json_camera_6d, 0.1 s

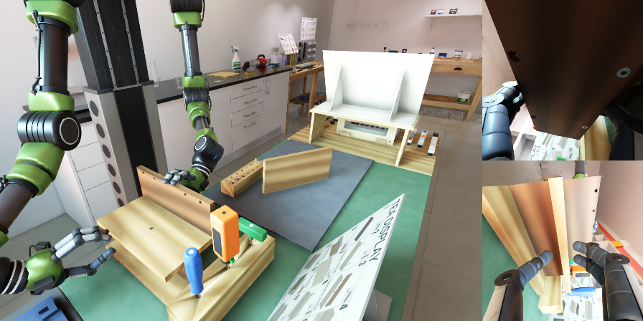R -313 195 582, 80 -29 53, -1 -89 -46, 31, tips 0 -24 145, 12 24 146, -12 24 147. L -176 104 648, -30 33 -90, -6 93 36, 103, tips 0 62 145, 12 -58 148, -12 -59 147. Base. Camera 534, -1 -89 -46
{"right": {"position": [-0.313, 0.195, 0.582], "rotation": [-0.605, -0.365, 0.708, -0.007, -0.886, -0.463], "gripper": 0.031, "thumb": [0.000, -0.024, 0.145], "index": [0.012, 0.024, 0.146], "middle": [-0.012, 0.024, 0.147]}, "left": {"position": [-0.176, 0.104, 0.648], "rotation": [-0.952, -0.166, 0.257, -0.064, 0.929, 0.363], "gripper": 0.103, "thumb": [0.000, 0.062, 0.145], "index": [0.012, -0.058, 0.148], "middle": [-0.012, -0.059, 0.147]}, "base": [0.000, 0.000, 0.000]}

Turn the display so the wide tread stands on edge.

{"right": {"position": [-0.304, 0.192, 0.588], "rotation": [-0.605, -0.365, 0.708, -0.008, -0.886, -0.463], "gripper": 0.031, "thumb": [0.000, -0.024, 0.145], "index": [0.012, 0.023, 0.146], "middle": [-0.012, 0.024, 0.147]}, "left": {"position": [-0.177, 0.103, 0.648], "rotation": [-0.951, -0.172, 0.256, -0.073, 0.932, 0.356], "gripper": 0.089, "thumb": [0.000, 0.007, 0.138], "index": [0.012, -0.019, 0.146], "middle": [-0.012, -0.019, 0.145]}, "base": [0.000, 0.000, 0.000]}
